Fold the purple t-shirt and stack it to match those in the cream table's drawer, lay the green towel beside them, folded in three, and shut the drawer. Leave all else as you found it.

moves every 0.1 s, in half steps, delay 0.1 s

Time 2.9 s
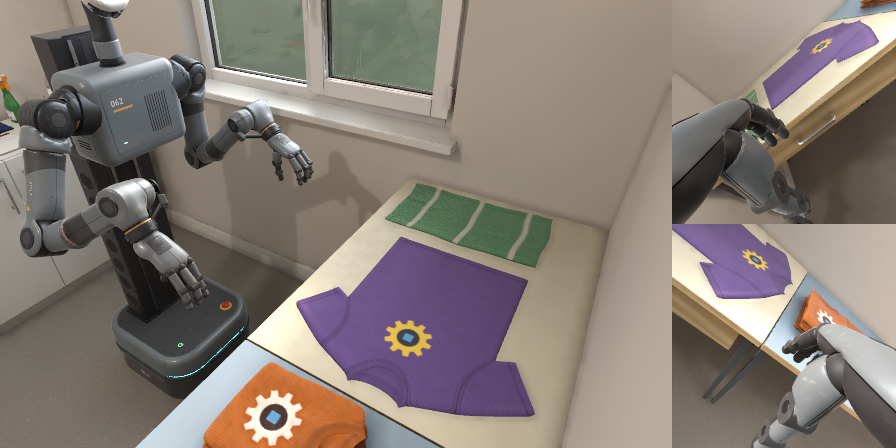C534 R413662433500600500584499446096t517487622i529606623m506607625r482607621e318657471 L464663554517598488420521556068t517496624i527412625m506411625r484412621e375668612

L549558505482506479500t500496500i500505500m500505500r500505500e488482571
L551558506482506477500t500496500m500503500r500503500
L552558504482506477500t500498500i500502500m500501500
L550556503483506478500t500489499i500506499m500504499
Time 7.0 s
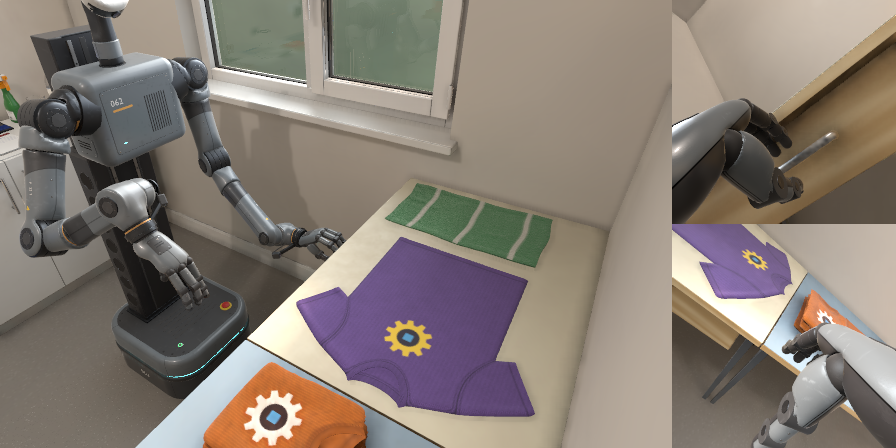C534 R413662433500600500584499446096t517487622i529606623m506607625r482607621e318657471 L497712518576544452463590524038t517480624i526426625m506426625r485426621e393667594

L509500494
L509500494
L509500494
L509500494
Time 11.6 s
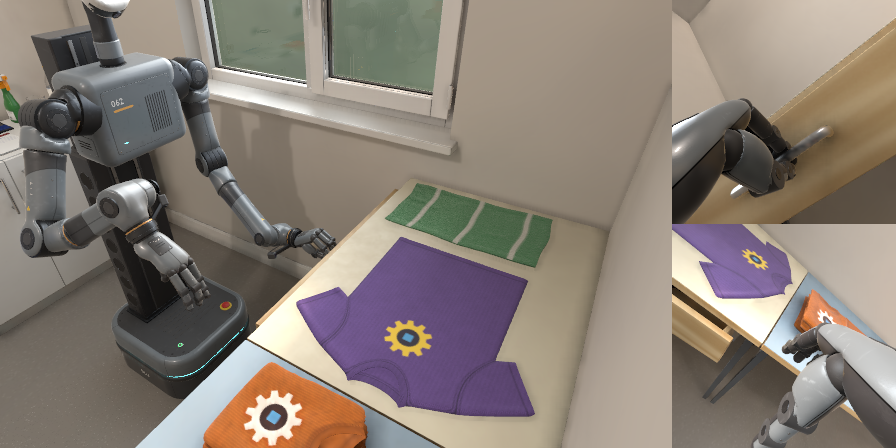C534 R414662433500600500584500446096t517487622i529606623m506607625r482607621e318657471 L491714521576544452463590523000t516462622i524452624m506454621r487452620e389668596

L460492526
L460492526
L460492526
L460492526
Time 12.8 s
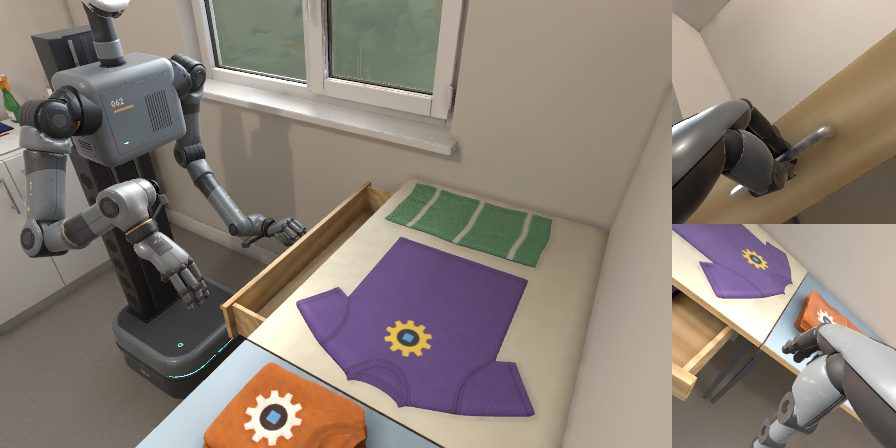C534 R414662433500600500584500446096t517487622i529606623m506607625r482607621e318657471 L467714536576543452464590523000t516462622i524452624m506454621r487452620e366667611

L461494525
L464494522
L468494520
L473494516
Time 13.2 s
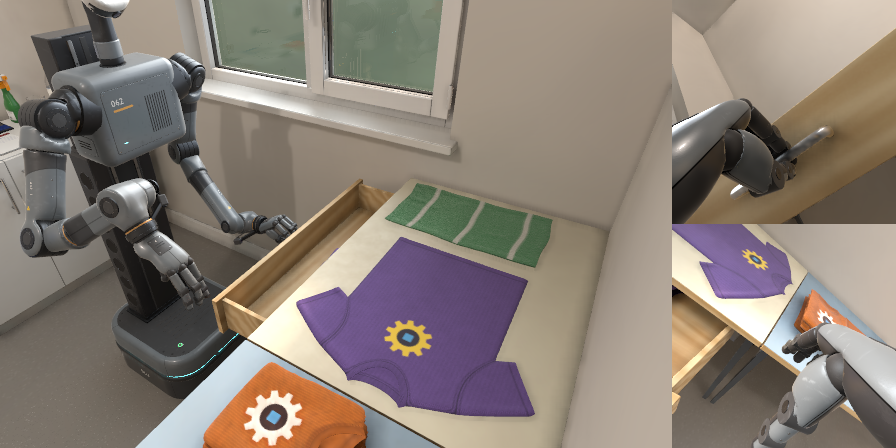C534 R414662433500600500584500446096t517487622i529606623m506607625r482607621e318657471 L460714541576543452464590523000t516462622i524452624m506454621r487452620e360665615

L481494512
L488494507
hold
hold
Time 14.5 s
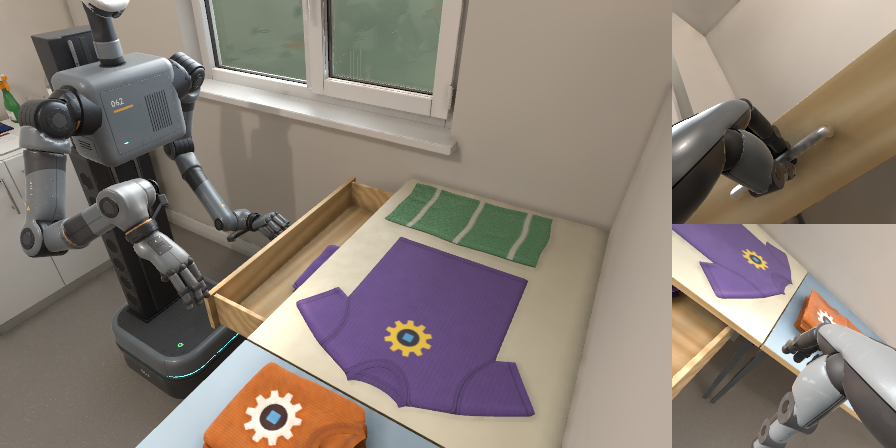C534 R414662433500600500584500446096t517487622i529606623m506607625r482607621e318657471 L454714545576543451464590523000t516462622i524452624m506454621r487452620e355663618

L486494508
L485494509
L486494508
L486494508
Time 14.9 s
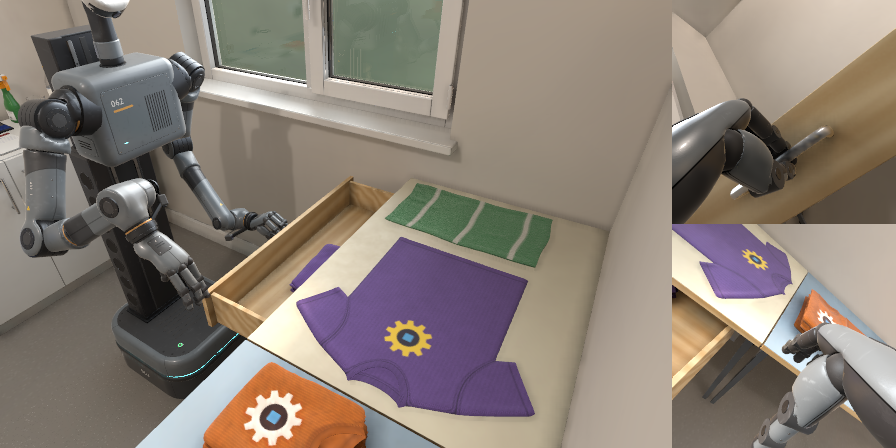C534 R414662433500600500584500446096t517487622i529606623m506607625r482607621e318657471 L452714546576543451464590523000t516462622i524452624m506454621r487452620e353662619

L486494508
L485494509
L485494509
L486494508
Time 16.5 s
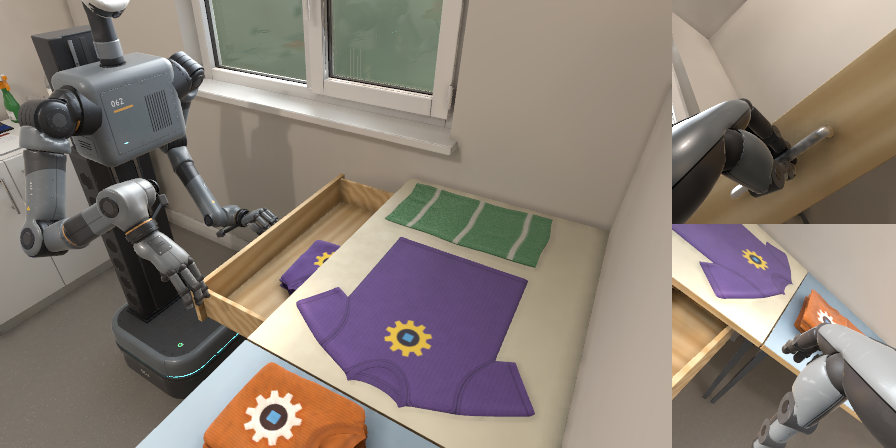C534 R414662433500600500584500446096t517487622i529606623m506607625r482607621e318657471 L443714551576543451464590523000t516462622i524452624m506454621r487452620e347659623

L486494508
L486494508
L486494508
L485494509
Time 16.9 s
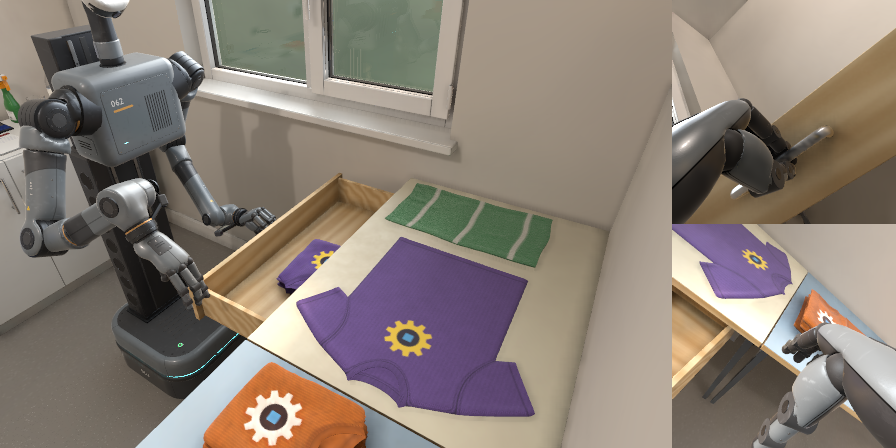C534 R414662433500600500584500446096t517487622i529606623m506607625r482607621e318657471 L441714553576543451464590523000t516462622i524452624m506454621r487452620e346658624

L485494509
L486494508
L486494508
L486494508
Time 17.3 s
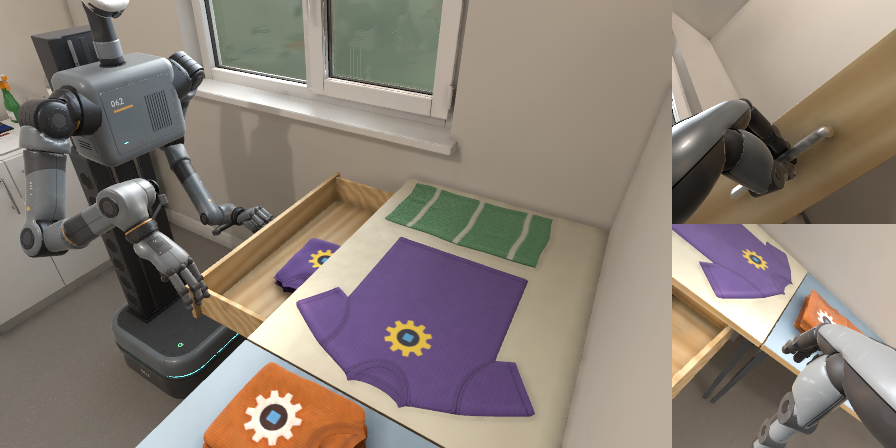C534 R414662433500600500584500446096t517487622i529606623m506607625r482607621e318657471 L439714554576543451464590523000t516462622i524452624m506454621r487452620e345657625

L486494508
L486494508
L485494509
L485494509
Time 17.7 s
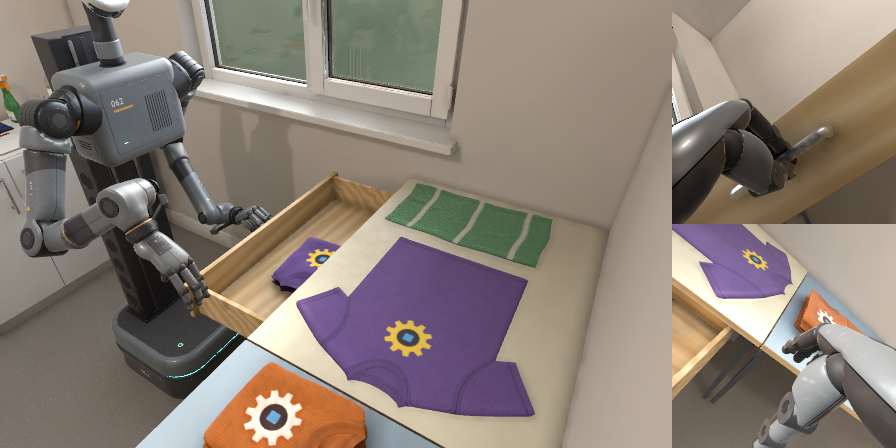C534 R414662433500600500584500446096t517487622i529606623m506607625r482607621e318657471 L437714555576543451464590523000t516462622i524452624m506454621r487452620e344656626

L486494508
L486494508
L486494508
L486494508
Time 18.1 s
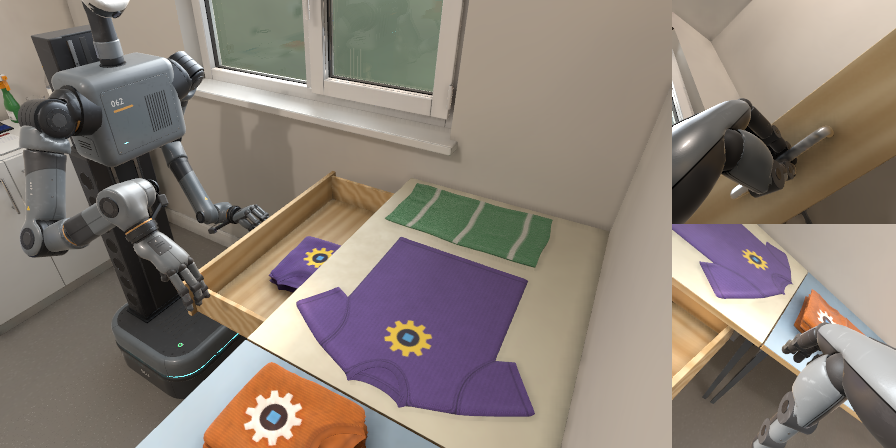C534 R414662433500600500584500446096t517487622i529606623m506607625r482607621e318657471 L435714557576543451464590523000t516462622i524452624m506454621r487452620e342655627

L485494509
L485494509
L486494508
L486494508
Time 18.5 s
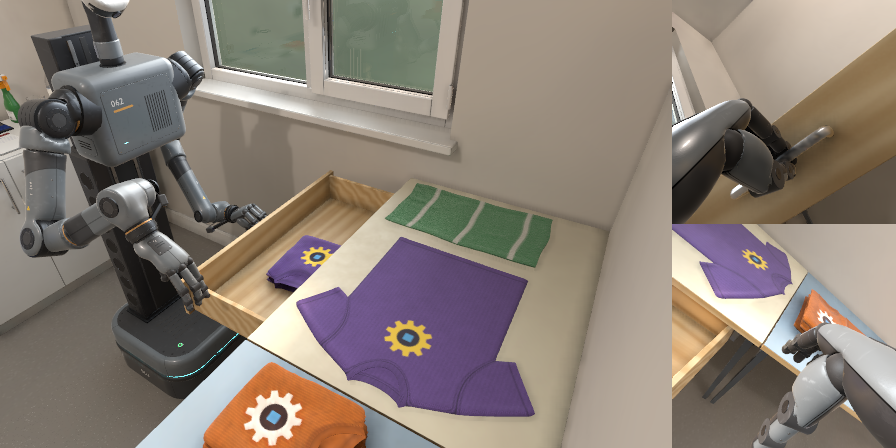C534 R414662433500600500584500446096t517487622i529606623m506607625r482607621e318657471 L433714558576543451464590523000t516462622i524452624m506454621r487452620e341654628

L486494508
L486494508
L486494508
L485494509
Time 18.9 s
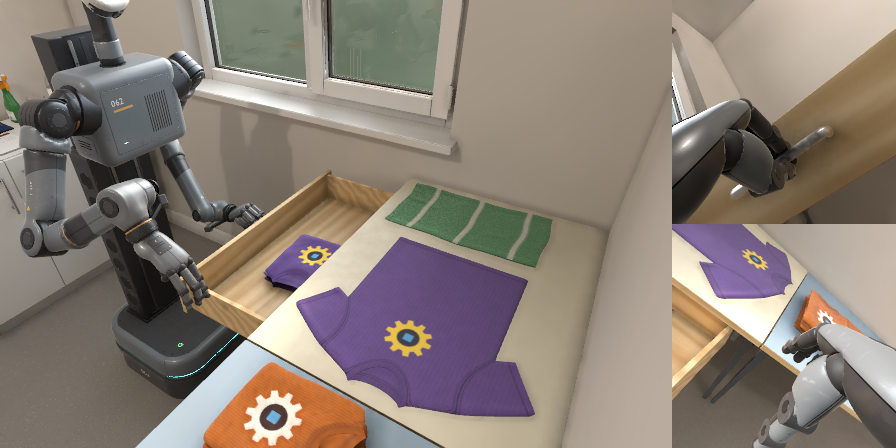C534 R414662433500600500584500446096t517487622i529606623m506607625r482607621e318657471 L431714559576543451464590523000t516462622i524452624m506454621r487452620e340653629

L486494508
L486494508
L485494509
L497498501500500500500
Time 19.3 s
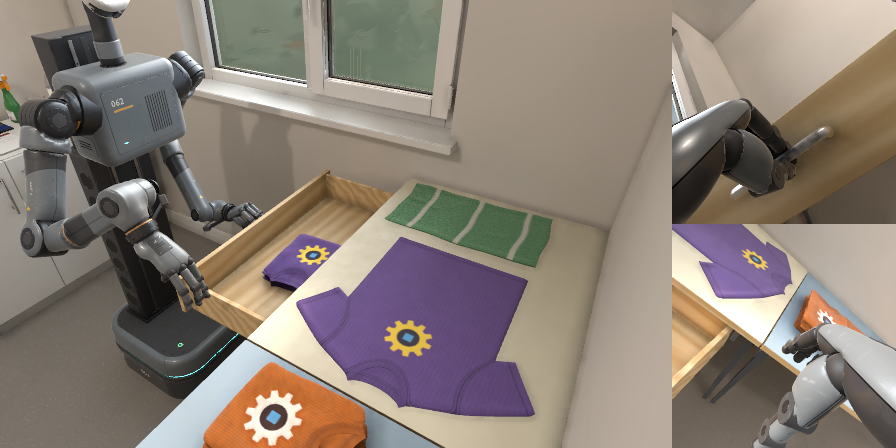C534 R414662433500600500584500446096t517487622i529606623m506607625r482607621e318657471 L430714560576543451464590523000t516462622i524451624m506454621r487452621e339652630

hold
hold
hold
hold
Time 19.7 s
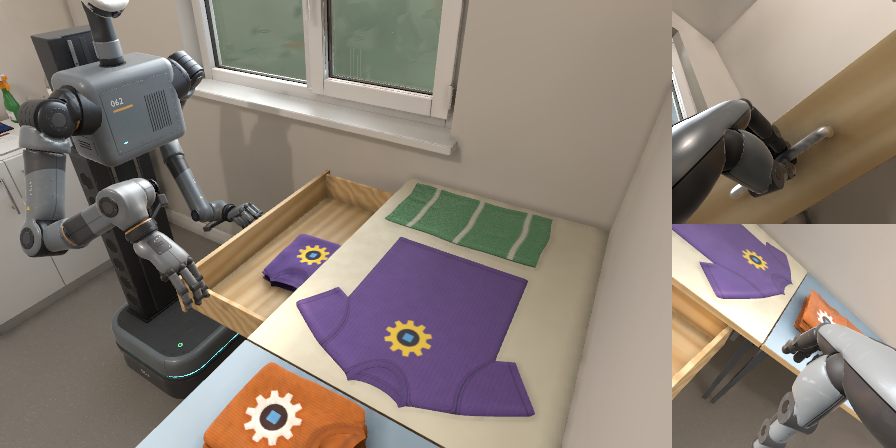C534 R413662433500600500584500446096t517487622i529606623m506607625r482607621e318657471 L430714560576542451464591523000t516461622i524451624m506454621r487452620e340653630

Lt505472487i499517492m500504498
Lt502487496i499507497m500502499r500502499
Lt500501500i500500499m500499500r500499500
Li500499500
Lt500501499i500498500m500498500r500498500
Lt500500499i500497500m500497500r500498500
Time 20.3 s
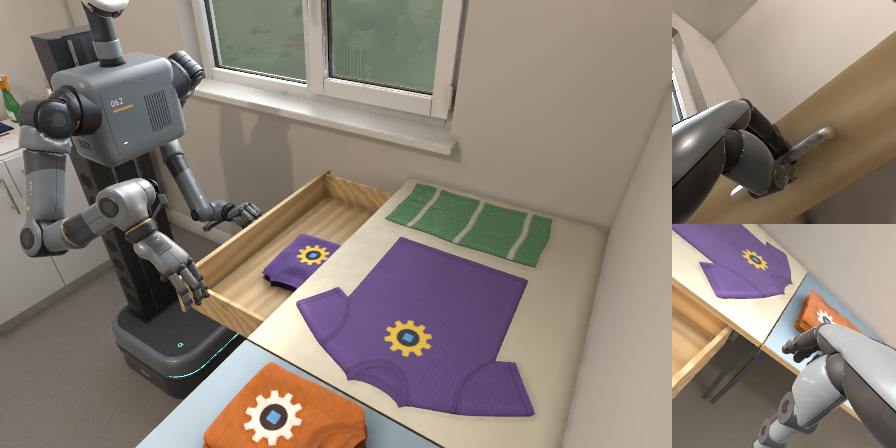C534 R413662433500600500584500446096t517487622i529606623m506607625r482607621e318657471 L430713560576542451465591523000t516465623i524450624m506453622r487451621e340653630

Lt500503499i500495500m500494500r500495500
Lt501510501i501486501m500482502r499484500
Lt501519501i502481501m500479502r498482500
Lt501518501i502480501m500479502r498482500
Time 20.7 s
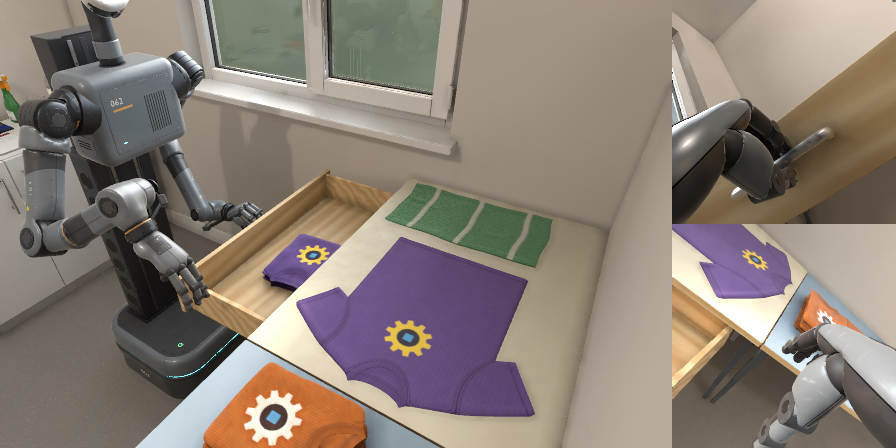C534 R413662433500600500584499446096t517487622i529606623m506607625r482607621e318657471 L429713560576542451464591523013t516471622i525441624m506441623r486441621e339652630

Lt500510501m500488501r499489500
Lt500501501r499492500
hold
Lt500498500
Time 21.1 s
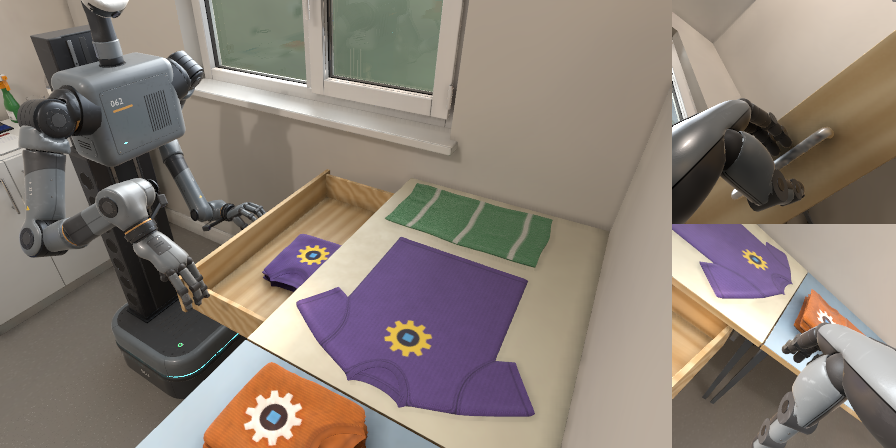C534 R413662433500600500584499446096t517487622i529606623m506607625r482607621e318657471 L429713560576543451464590523042t517483624i526425625m506425624r485426621e339652630

hold
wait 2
R504502500t500501501i500499501m500498500r500498500 L488496511t500501500i500499500m500498500r500499500e500492519
R510504504t500507502i499493501m500493500r501493500 L475488524498500499500t500503500i500497500m500497500r500497500e500482538
R515504507t500511502i499489501m500488500r501488500 L473472535498502499500e498470556
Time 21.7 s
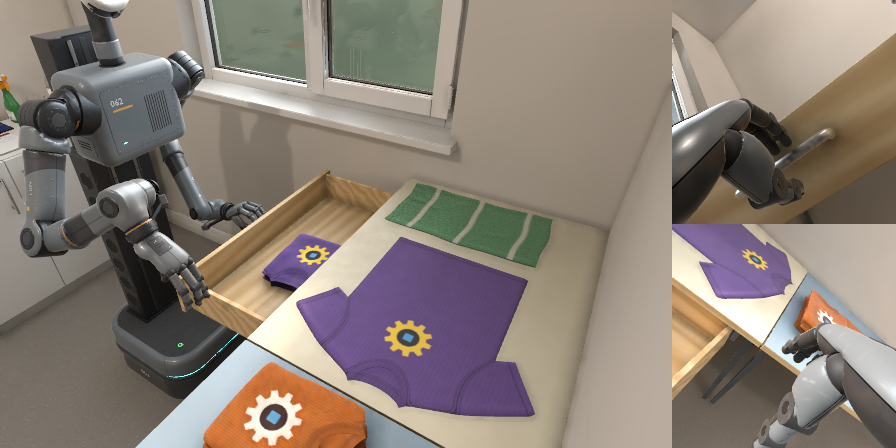C534 R414662433500600500584500446096t517488622i529605624m506606625r482606621e318657471 L427713562576543451464590523042t517482624i526424625m506424624r485424621e339652631

R517502506t500514501i499486501m500488500r501488500 L482456536500504500500e492462557
R517504506t500513500i499488500m500488500r501488500 L498440529500506500500e487458551
R517504506t500510500i499488500m500488500r501488500 L517426522500506500500e489458543
R516506505t500511500i499489500m500488500r501488500 L528422520500506500500
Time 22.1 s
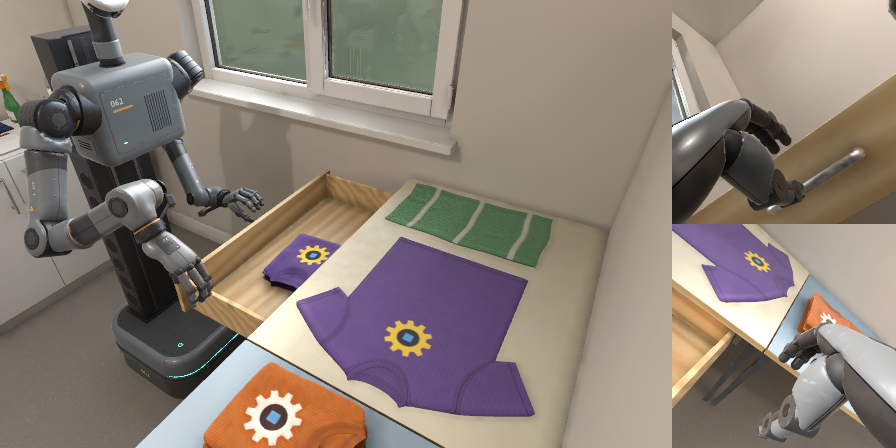C534 R417663435500600500584500446069t517504624i527589625m506591625r484590621e320657471 L425702569575543449465591524046t517485624i526422625m506422624r485421621e337644643

R517506506t500506500i500495500m500489500r501490500 L530422519502508501500
R519504507t500504500i500495500m500495500r500495500 L535426515502508501500
R517504506t500503500m500497500r500497500 L541436510501506503500
R516506505t500503500r500499500 L556450498503502507500
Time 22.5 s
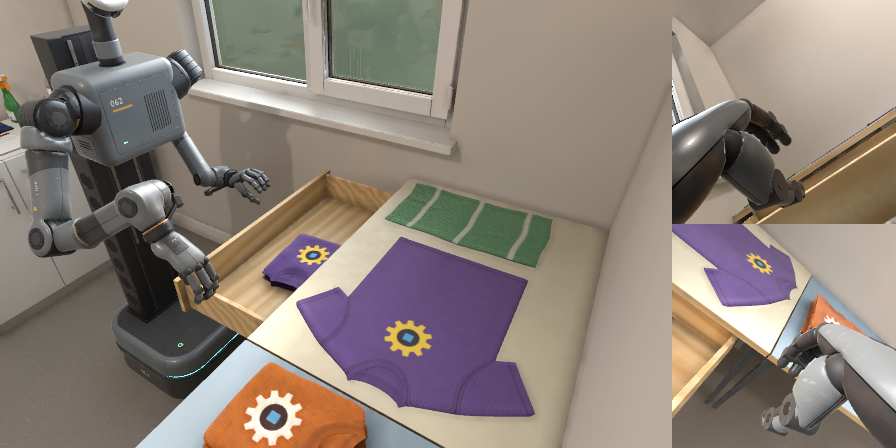C534 R421664436500600500584499446052t517511624i527580625m506580625r485579621e323657471 L432686572571544445465590527046t517485624i526422625m506422624r485421621e336636651

R517506506t500499500 L571464486508500510500
R517504506t500505500i500496500m500498500 L578472478510500511500
R517504506t500502500i500499500m500499500 L581476478511500512500
R517506506t500505500i500498500m500498500 L581478478511500512500
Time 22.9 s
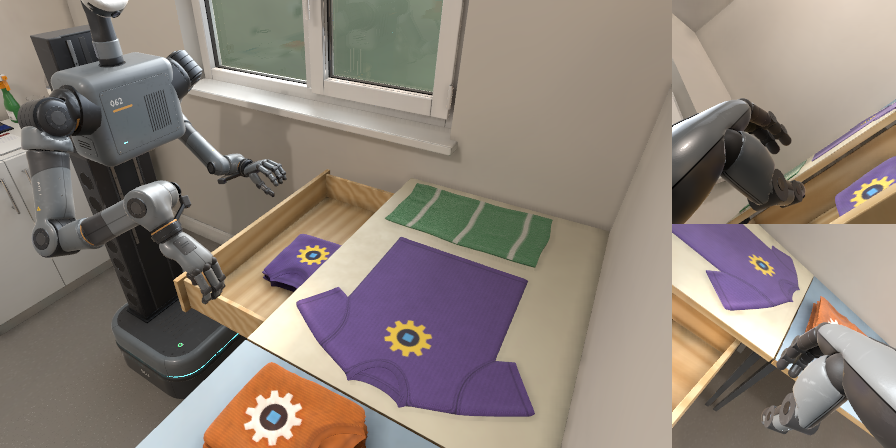C534 R425666437500600500584500446047t517514624i526577625m506578625r485579621e325657471 L448678569567553447459585533047t517485624i526422625m506422624r485421621e339639650

R517506506t499500500i500502500m500501500 L579478477510498514500
R517504506t500499500m500501500 L571482474512498515500
R517504506 L563486471513498517500
R517504506 L553490469514498519500
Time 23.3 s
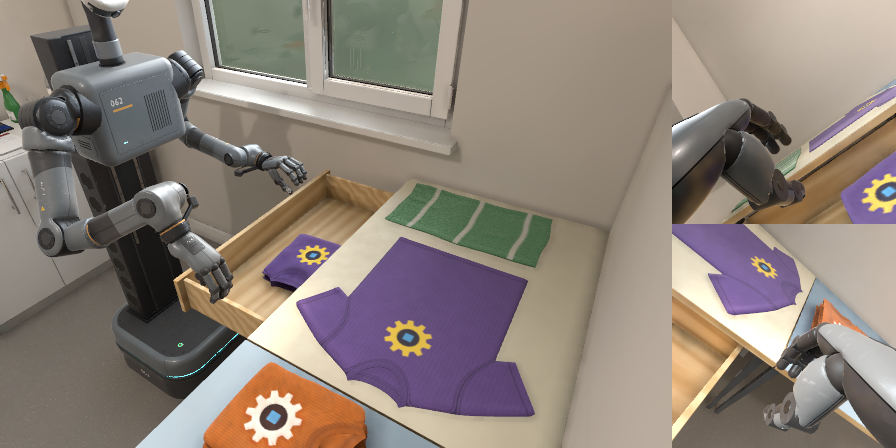C534 R429667439500600499584499446046t517516624i526578625m506578625r485579621e328657472 L464675564560564453450577539047t517485624i526422625m506422624r485421621e346650641

R516506505 L545492467516498520500e538548436
R516506505 L542494467517496522500e550542447
R517504506 L541494469517496522500e563536457
R518504509 L542494467517496522500e576530470
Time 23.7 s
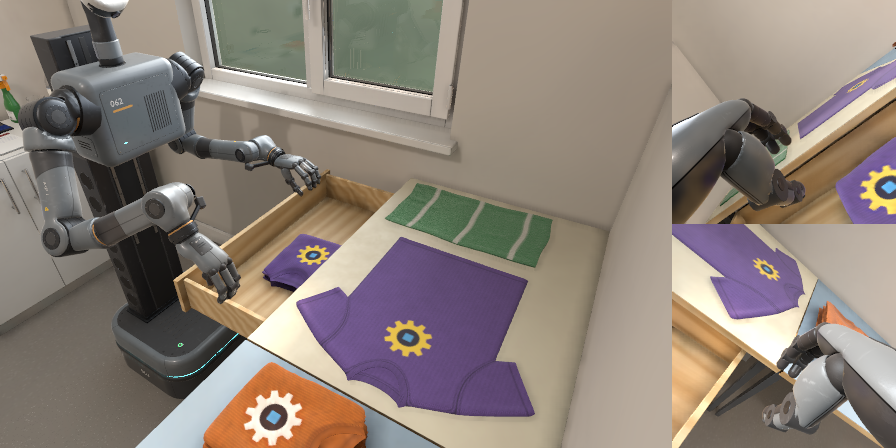C534 R432668440500600499584499446047t517515624i526578625m506579625r485579621e331657472 L473674557550578462437563546047t517485624i526422625m506422624r485421621e355661628

R516506508 L542494467517496522500e588524480
R517506506 L542494467515498521500e594516486
R517504506 L542494467515498521500e595512477
R517504506 L544494469518496521500
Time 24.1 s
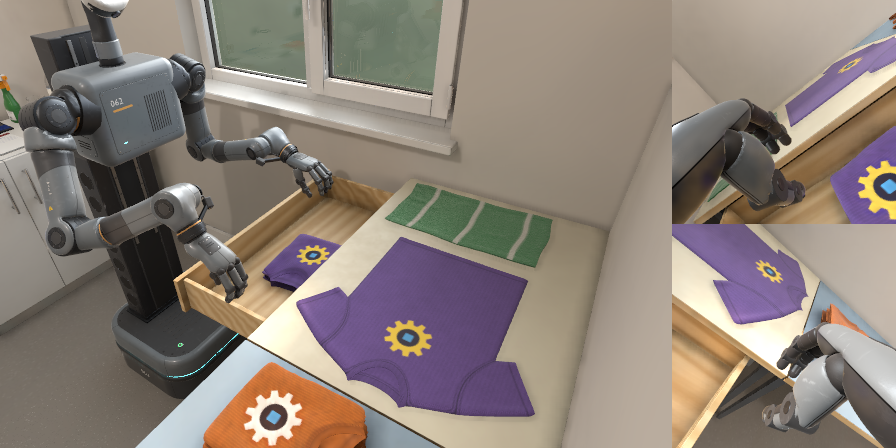C534 R436669442500600499584500446047t517515624i526578625m506579625r485579621e334657472 L482673551536589472427545551047t517485624i526422625m506422624r485421621e374666624

R517506506502500501500 L542494467518496521500
R517506506 L542494467517498522500
R517504506 L542494467517498522500
R517506506 L542494467515498521500
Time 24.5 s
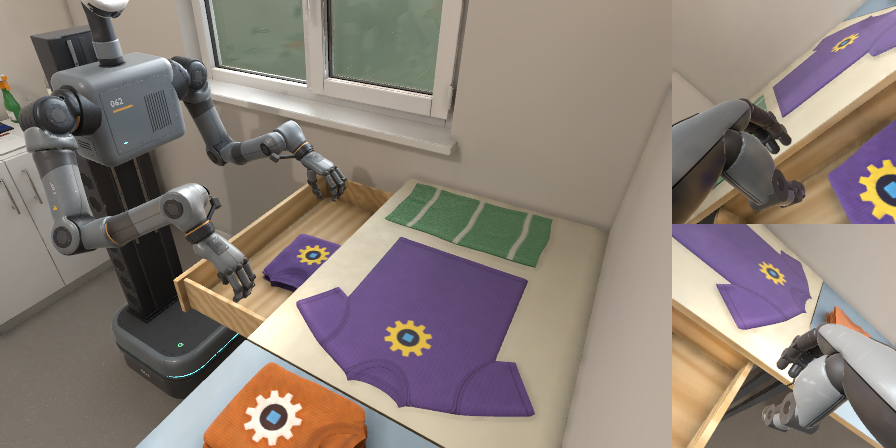C534 R440670443500600500584500447047t517515624i526578625m506579625r485579621e337656472 L491672544521597485420526554047t517485624i526422625m506422624r485421621e394667615

R516504505 L541494469515498521500
R514504504 L537496471514498519500
R513504506 L533496474514498516500
R510502506 L525496480510498511500
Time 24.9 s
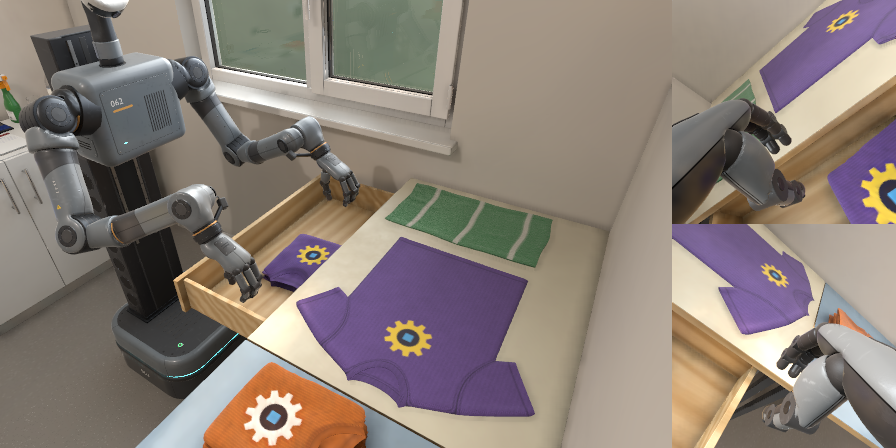C534 R444671444500600500584500446047t517515624i526578625m506579625r485579621e340655473 L500672538505600496416507554047t517485624i526422625m506422624r485421621e412662605

R507502504 L517496487505498508500
L508498495502498504500
L503498499502500501500
hold
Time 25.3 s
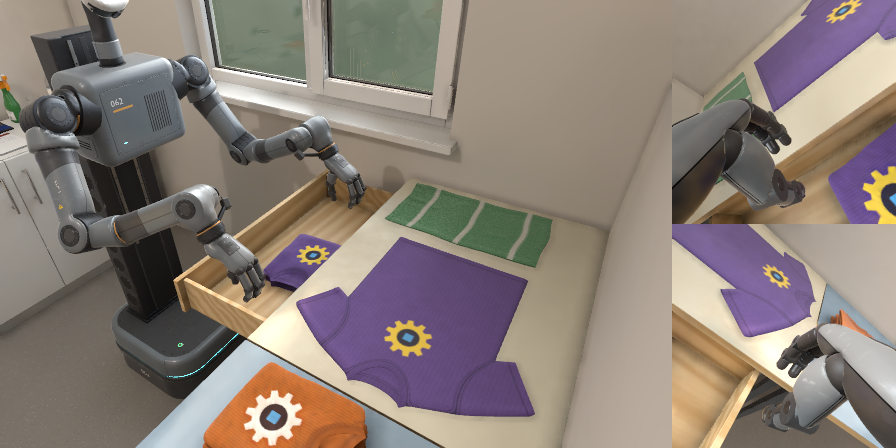C534 R445672445500600500585500447047t517515624i526578625m506579625r485579621e341655473 L503671536500600500415500553047t517485624i526422625m506422624r485421621e418659600

hold
B501500500
B507500500
B519500500
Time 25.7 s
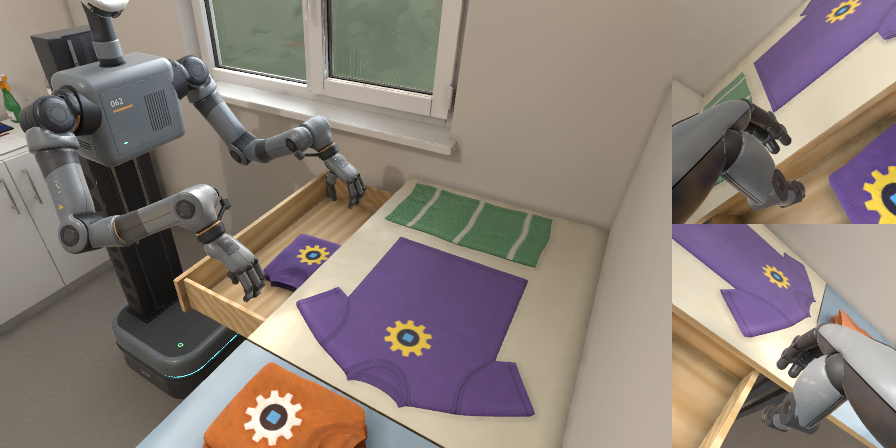C534 R445671445500600500585500447047t517515624i526578625m506579625r485579621e341655473 L503671535500600500416500554047t517485624i526422625m506422624r485421621e419658600

B532500500
B544500500
B553500500
B559500500
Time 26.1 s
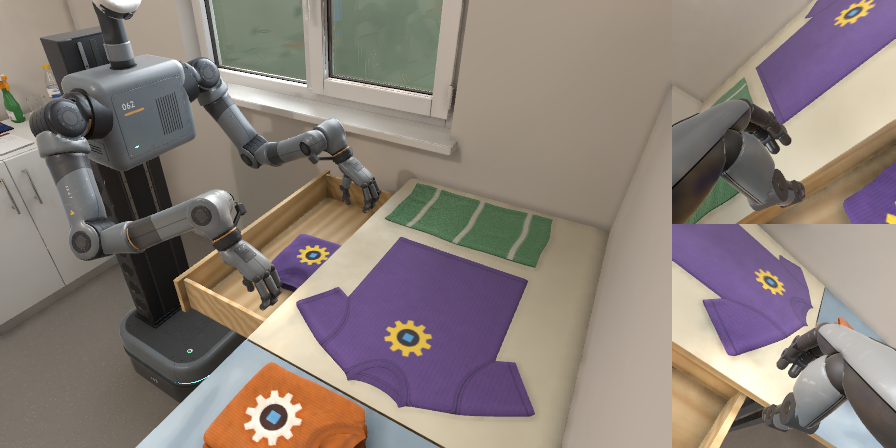C534 R458671436500600500584500446047t517515624i526578625m506579625r485579621e352655466 L516671527500600500416500554047t517485624i526422625m506422624r485421621e429658593

B561500501
B561500501
B558500500
B552500500
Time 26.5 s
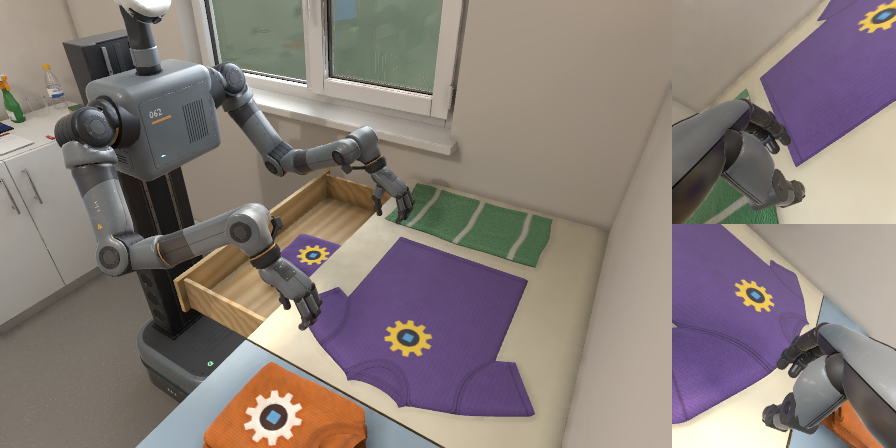C534 R481672422500600500585500447047t517515624i526578625m506579625r485579621e374655452 L538671513500600500416500554047t517485624i526422625m506422624r485421621e451658579

B543500500
B531500500
B518500500
hold
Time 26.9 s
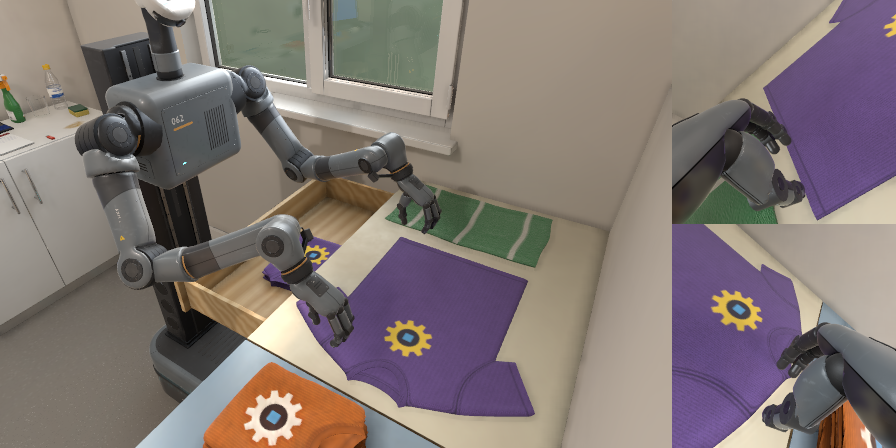C534 R495672413499600500585501447047t517515624i526578625m506579625r485579621e390655442 L553672503500600500416500554047t517485624i526422625m506422624r485421621e468658568

hold
hold
hold
L501502498
